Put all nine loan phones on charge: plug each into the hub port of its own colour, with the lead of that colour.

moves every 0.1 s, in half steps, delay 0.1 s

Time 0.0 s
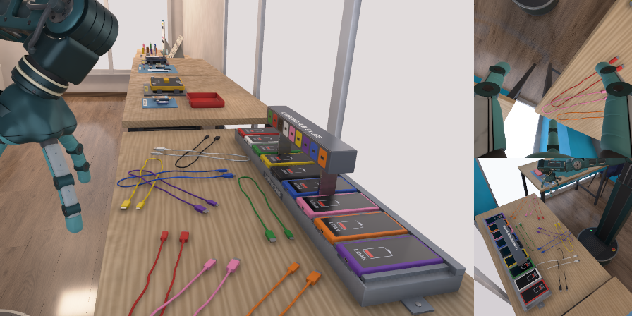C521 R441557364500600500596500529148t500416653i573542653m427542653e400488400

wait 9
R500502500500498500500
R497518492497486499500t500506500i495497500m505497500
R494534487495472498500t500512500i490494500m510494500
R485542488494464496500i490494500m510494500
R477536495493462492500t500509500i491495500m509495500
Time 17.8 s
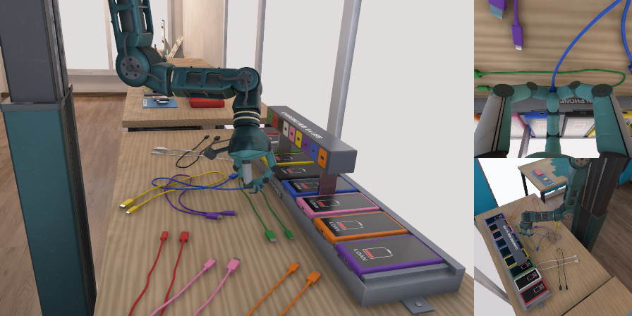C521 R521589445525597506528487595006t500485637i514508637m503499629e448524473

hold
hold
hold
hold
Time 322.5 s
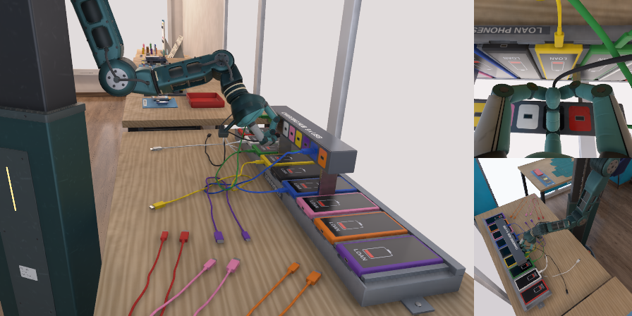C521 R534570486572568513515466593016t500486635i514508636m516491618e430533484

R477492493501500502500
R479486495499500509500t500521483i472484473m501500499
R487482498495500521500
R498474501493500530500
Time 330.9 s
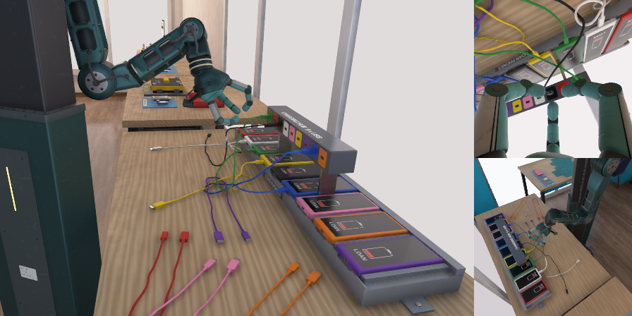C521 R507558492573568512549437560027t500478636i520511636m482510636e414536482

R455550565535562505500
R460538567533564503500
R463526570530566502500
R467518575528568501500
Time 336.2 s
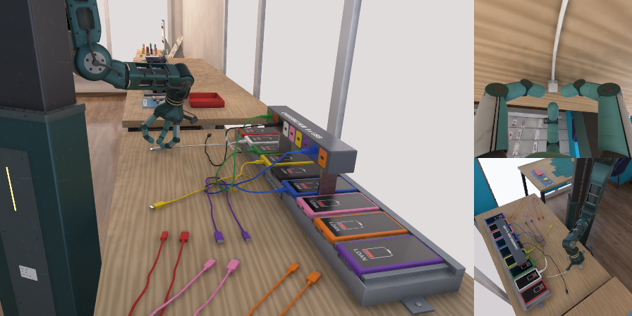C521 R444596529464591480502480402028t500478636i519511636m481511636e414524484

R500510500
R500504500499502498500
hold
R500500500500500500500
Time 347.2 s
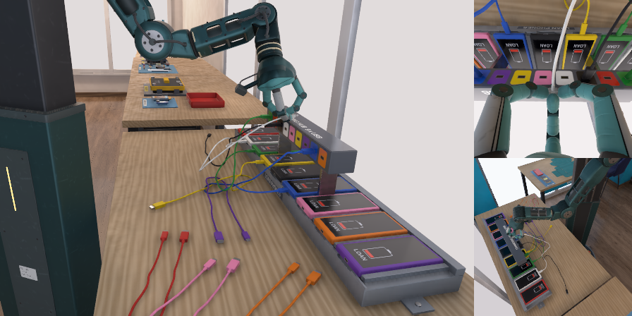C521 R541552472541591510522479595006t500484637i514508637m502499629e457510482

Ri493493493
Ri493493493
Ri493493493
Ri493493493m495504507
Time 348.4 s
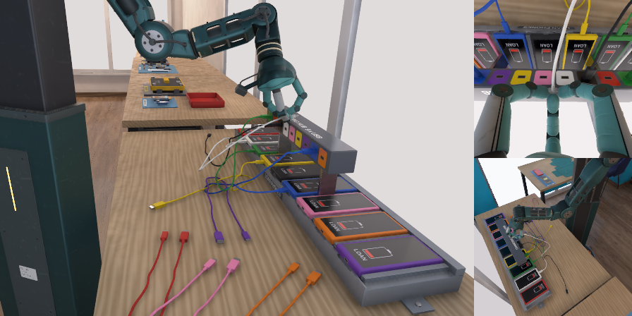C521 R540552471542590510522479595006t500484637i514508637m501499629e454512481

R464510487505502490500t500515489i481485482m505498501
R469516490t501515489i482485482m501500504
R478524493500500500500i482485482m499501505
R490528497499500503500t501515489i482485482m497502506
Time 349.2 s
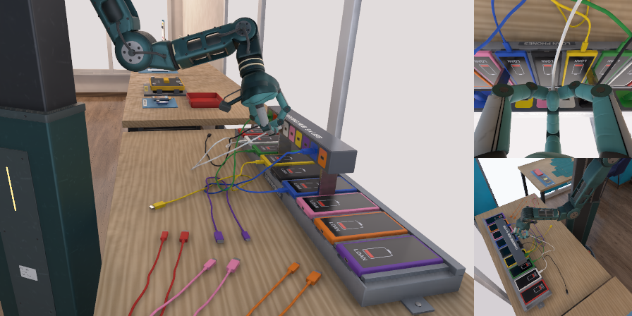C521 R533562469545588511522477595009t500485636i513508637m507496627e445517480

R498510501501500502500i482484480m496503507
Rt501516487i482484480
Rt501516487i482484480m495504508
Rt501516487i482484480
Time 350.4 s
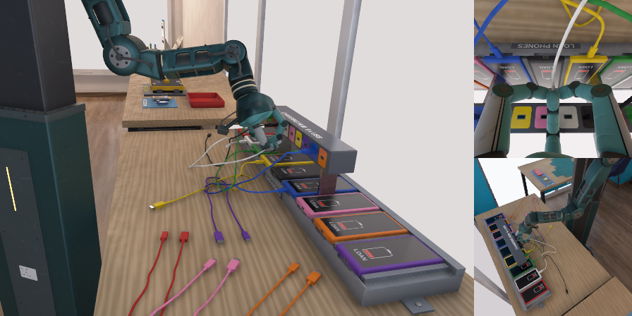C521 R534570469558580515518470594009t500486636i513508637m507496627e437520480

Rt501520483i478480472m495504509
Rt501520482i478480472m494504509
Rt501520482i478480472
Rt501520482i479480473m493504510
R503502501501500497500t501516486i482482478m491506512
R503504501502500493500t501514488i484483481m490506512
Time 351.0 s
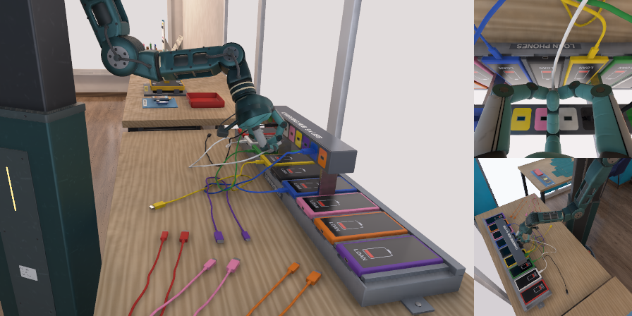C521 R534570469559579515518469593009t500486636i513508637m507496627e437520480

R503508501502500489500t501513490i486485484
R503508501502500489500t501512490i487485485
R504506501503502490500t501511491i487486486m490506511
Rt501511492i488487487m490506511
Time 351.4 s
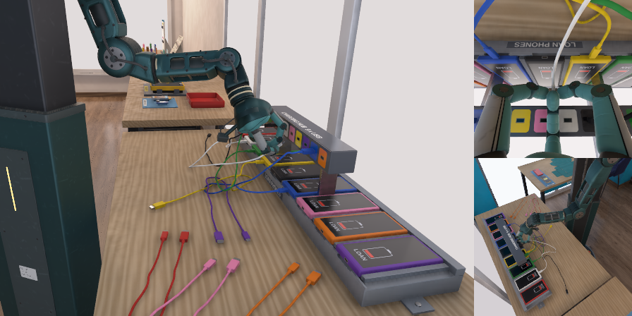C521 R535572469564575516516466593009t500485636i513508637m507496627e434521480

R500500500499500498500t501511492i488487487
Rt501510492i489487488
Ri489488488m491506510
Ri489488488m491506510
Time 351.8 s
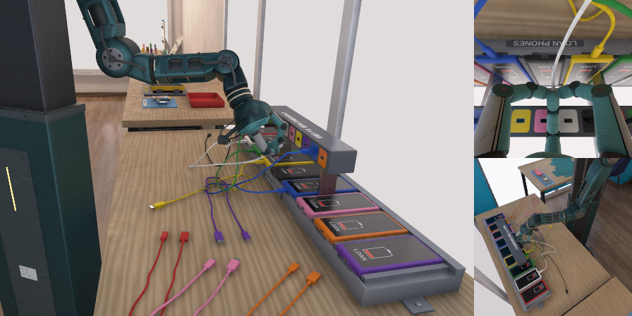C521 R535572469566574516515466593008t500485637i514508637m506497628e434521480

Ri489488488
Rt501510492i489488488
Rt501513490i485486484m492505509
R503504501502500495500t501516487i481484479m496503507
R505508502502500489500t501517486i480483478m497502506
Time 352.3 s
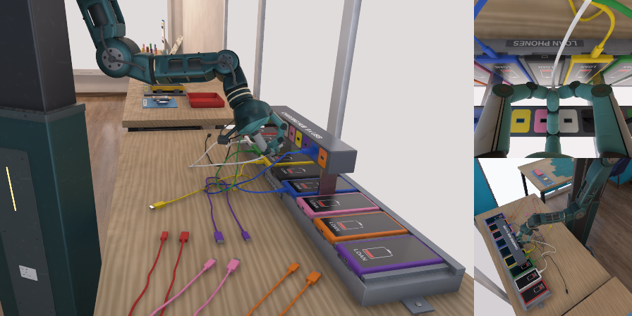C521 R535572469566574516515466593008t500485637i513508637m506497628e434521480

R507510502502500487500t501517486i480483478m497502507
R507508502502500489500t501517486i480483478
R504504501502500493500t501517486i480483478m496503508
Rt501517486i480483477m495503508
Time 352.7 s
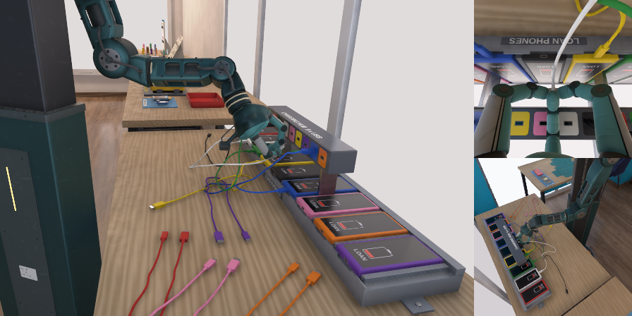C521 R537574470572568517512463592008t500485637i513508637m506497628e432521480

Rt501517485i480482476
Ri480482477m495504509
Rt501515488i484484481m492505510
R498500501t501512490i486485484m491506511
Rt501511491i488487487
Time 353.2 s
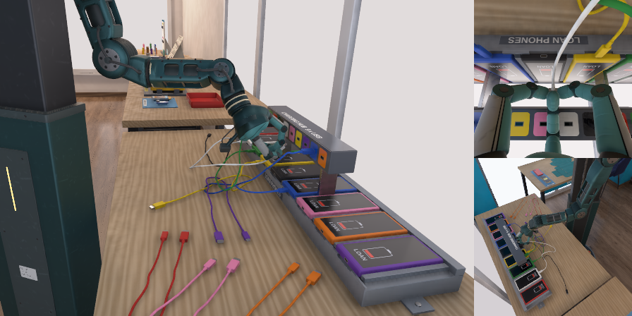C521 R537574470572567517512463592008t500485637i513508637m506497628e432521480

Rt501509493i490488489m491506510
Ri491489490
Rt500508494i491490491
Ri492491491
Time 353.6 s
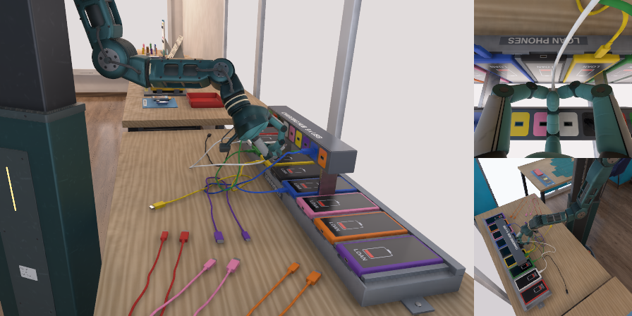C521 R537574470572567517512463592008t500485637i514508638m505497628e432521480

Rt500507495i492491492
Ri492491492
Ri492492492
Ri492492493
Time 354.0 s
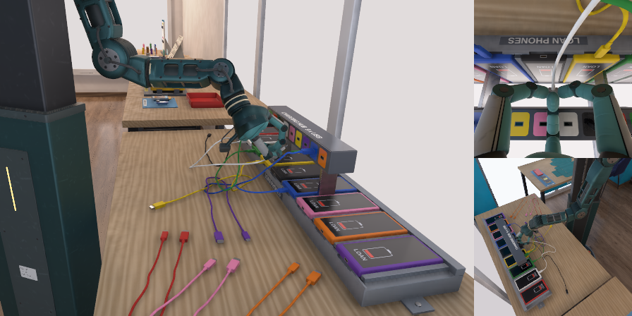C521 R537574470572567517512463592007t500484638i514508638m503498629e432521480

Ri492492492
Ri492492492m493504507
Rt500509493i489490490m495503507
R499500498t500513489i484487484m501500502
Rt500516487i481485480m505498499
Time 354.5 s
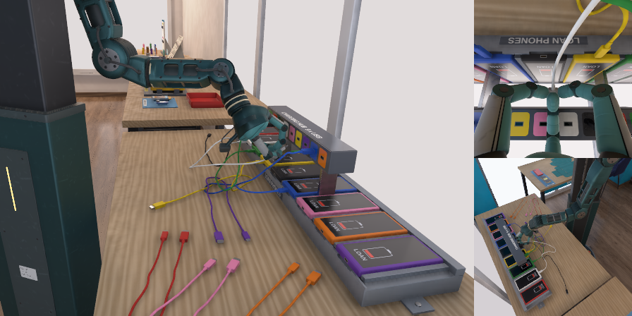C521 R537574470572567517512463592007t500484638i514508638m503498630e432521480

Ri481485479
Rt501517487i480484480m503499502
Ri480484480m500501504
Ri480484480m498502505
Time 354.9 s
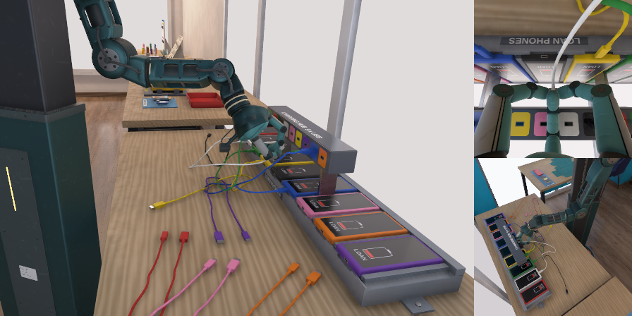C521 R537574469572567517512463592009t500486637i513508637m508496627e432521480

Rt501517487i480484480
Rt501517487i480483480m497502506
Rt501518485i479482477m498502504
Rt501519484i477482475m499501504
Rt501520484i477481474
Rt501520483i477481474m499501504
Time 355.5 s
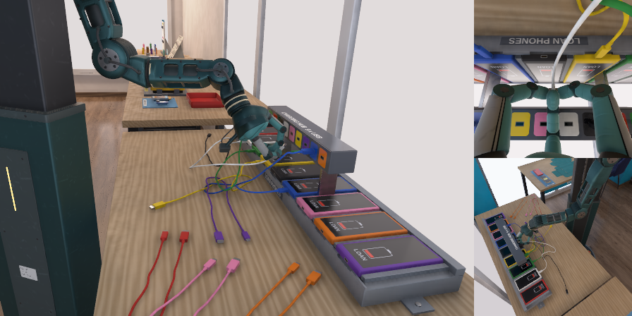C521 R537574469572567517512463592009t500486637i513508637m508495627e431521480

Rt501520483i477481474m498502505
Rt501520483i477481473
Rt501520483i477481473m497502506
Rt501520483i477481473m497503506
Rt501520483i477481474m496503507
Rt501520482i478481474m496503507
R503500501499502498500t501520482i478480473m495503507
R507500502499504498500t501520482i478480473m495504508
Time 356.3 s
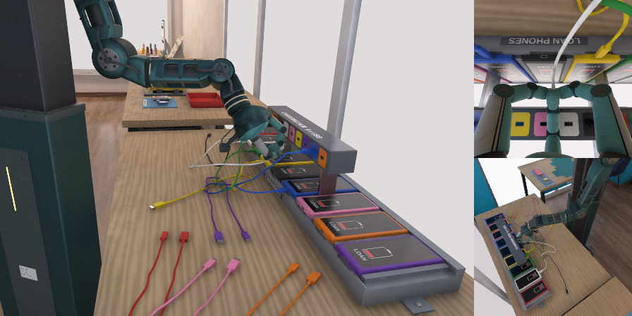C521 R537574469572567517512463592009t500486637i513508637m508495627e432521480

R508498504t501520482i478480473m495504508
R507500502500502500500t501520483i478480474m494504509
R507500502t501520482i478480473m494505509
Rt501520482i478480473m493505509
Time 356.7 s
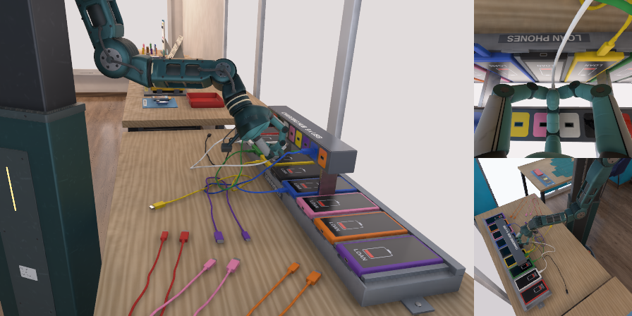C521 R538574470573567516514463592009t500486637i513508637m508495627e433521480

R503498501t501520482i478480473m493505510
Rt501520482i479480473m492505510
Rt501520482i479480474m492506511
Rt501520482i479479473m492506511
Rt501519483i479480474m491506511
R502496499t501518484i480480475m491507512
R502492499t501518485i480480476m490507513
R500490500t501518485i481481476m490507512
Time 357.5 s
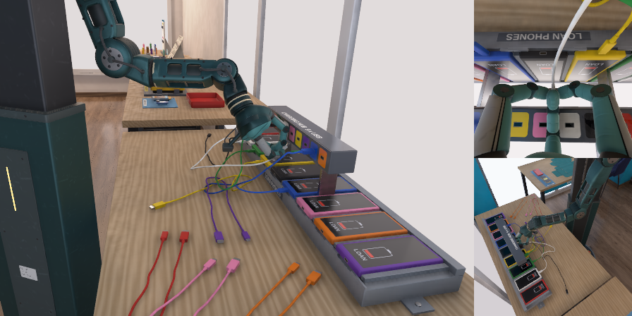C521 R539573470573567516514463592009t500486637i513508637m508495627e434521480

R498490501t501518485i481481477m490507512
R498492501t501518485i481481477m491507512
Rt501519483i479480474m492506512
Rt501521481i477479470m494505510
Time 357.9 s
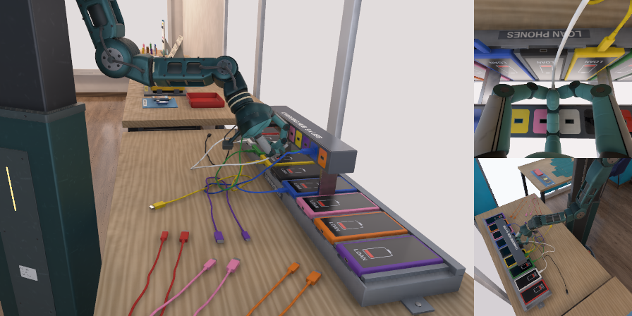C521 R538572470573567516514463592009t500486637i513508638m508495628e433521480

Rt501522479i475478467m496504509
R500496500500500500500t501522479i475478467m495504510
R500496500498500505500t501522479i476478467m494505510
R500496500498500511500t501522479i476478467m494505511
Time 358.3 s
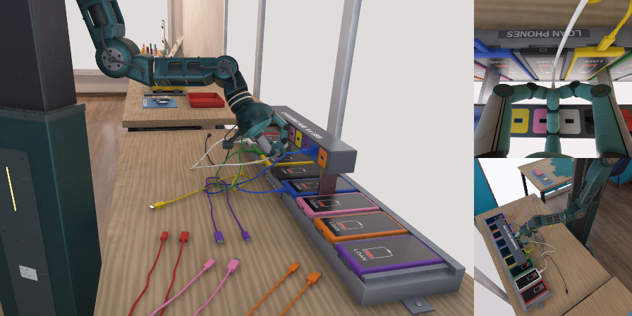C521 R539572470572568515515464592010t500486637i513508638m508495628e434521480

R498496501498500513500t501522479i476478467m493506511
R498496501498500511500t501522478i476478466m492506511
Rt501522478i476478466m492506511
Rt501522478i476478466m492506511
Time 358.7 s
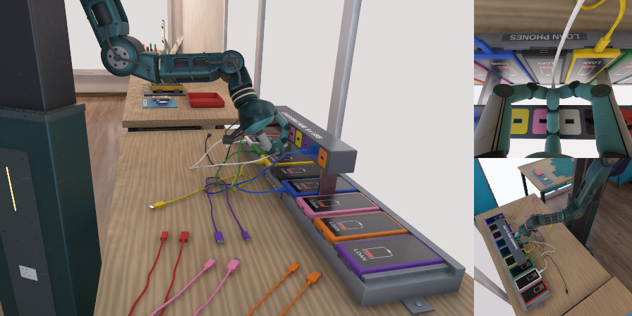C521 R538572470566574514517467593010t500486637i513508638m509495627e437520480

Rt501522478i476478466m492506511
Rt501522478i476478466m492506511
Rt501522478i476478466m492506511
Rt501522478i476478466m492506511
Rt501522478i476478466m492506511
Rt501522478i476478466m492506511
Rt501522478i476478466m492506511
Rt501522479i476478466m492506512
Rt501522479i476478466m492506512
Rt501522478i476478466m492506511
Rt501522478i476478466m492506511
Rt501522479i476478466m492506512
Rt501522479i476478466m492506512
Rt501522479i476478466m492506512
Rt501522479i476478466m492506512
Rt501522479i476478466m492506512
Rt501522479i476478466m492506512
R502498499499500504500t501522479i476478466m492506512
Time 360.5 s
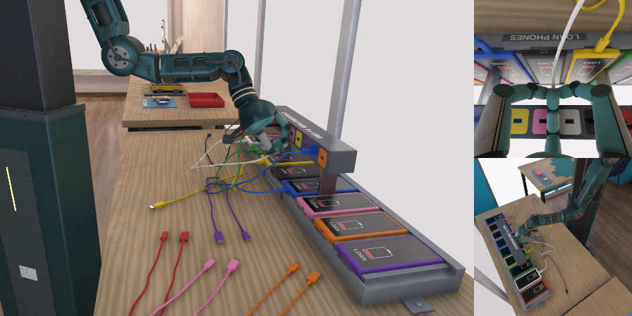C521 R538572470566573514517467593010t500486637i513508638m509495627e437520480

R502498499498500507500t501522479i476478466m492506512
R503498501497500510500t501522479i476478466m492506512
R504500501497500510500t501522479i476478466m492506512
Rt501522479i476478466m492507512
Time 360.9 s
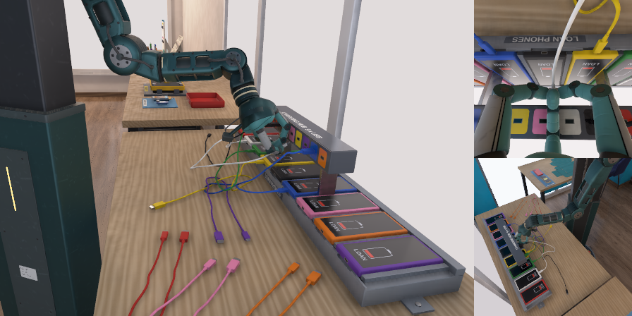C521 R538572470563577513519469593010t500486637i513508638m509495627e439519480

Rt501522479i476478466m492507512
Rt501522478i476478466m491507511
Rt501522478i476478466m491507511
Rt501521480i477478468m490508512
R505502502501500496500t501518484i480480475m489508512
R505504502504500488500t501515487i483482480m489508511
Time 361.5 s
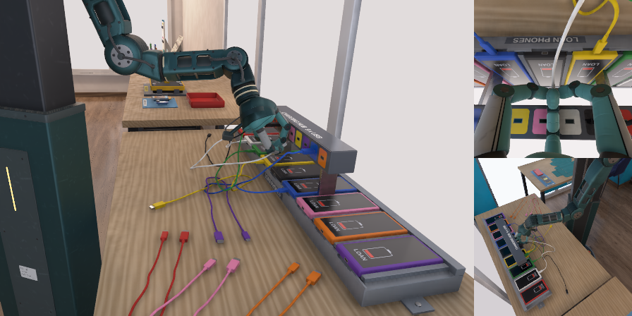C521 R538572470563577513519469593010t500486637i513508637m509495627e439519480

R504506501505500483500t501513489i485484483m489508511
R503506501505500483500t501512491i486485486m489508511
R503504501502500489500t501511492i487486487m489507511
Rt501511492i488487487m490507510
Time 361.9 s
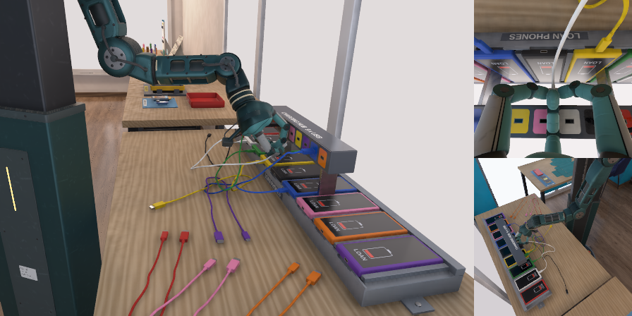C521 R538572470571569515515464592009t500486637i514508637m508496628e434521480

Rt501511492i488487488m490506510
Rt501510492i489488488
Ri489488489
Ri489488489
Rt501512491i486486486m492505509
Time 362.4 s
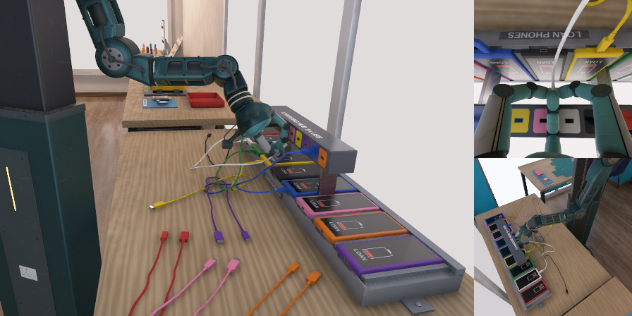C521 R538572470572568515514464592009t500485637i514508638m506496628e434521480

R503504501t501519485i478482476m501501503
R503506501t501525477i471479464m509496494
Rt501525476i471479462
Rt501526476i470479462m507497496
Rt501524478i472479465m501500502
